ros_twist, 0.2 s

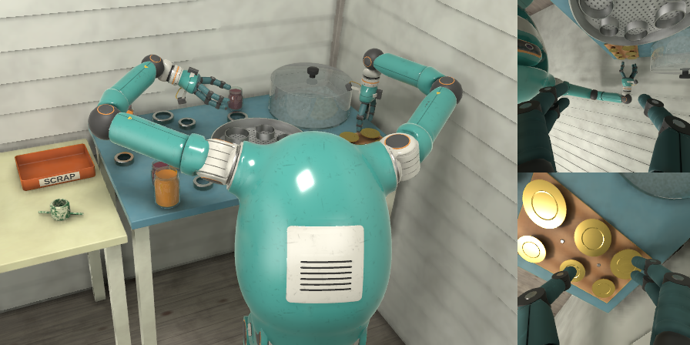R 592 -280 86, 0 0 -100, 87 -50 0, 79, tips 0 -49 146, 12 47 147, -12 47 147. L 465 212 248, -9 -93 -34, 100 -9 0, 101, tips 0 60 146, 12 -58 147, -12 -58 147. Base. Camera -1190 272 1058, 83 -9 -55, -8 -100 5

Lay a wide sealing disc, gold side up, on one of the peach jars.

right_twist: {linear: {x: 0.043, y: -0.066, z: -0.038}, angular: {x: 0.00, y: 0.00, z: 0.00}}
right_gripper: {position: 0.079}
right_thumb: {thumb_x: 0.000, thumb_y: 0.000, thumb_z: 0.000}
right_index: {index_x: 0.000, index_y: 0.000, index_z: 0.000}
right_middle: {middle_x: 0.000, middle_y: 0.000, middle_z: 0.000}
left_twist: {linear: {x: 0.000, y: 0.000, z: 0.000}, angular: {x: 0.00, y: 0.00, z: 0.00}}
left_gripper: {position: 0.101}
left_thumb: {thumb_x: 0.000, thumb_y: 0.000, thumb_z: 0.000}
left_index: {index_x: 0.000, index_y: 0.000, index_z: 0.000}
left_middle: {middle_x: 0.000, middle_y: 0.000, middle_z: 0.000}
cmd_vel: {linear: {x: 0.000, y: 0.000}, angular: {z: 0.00}}
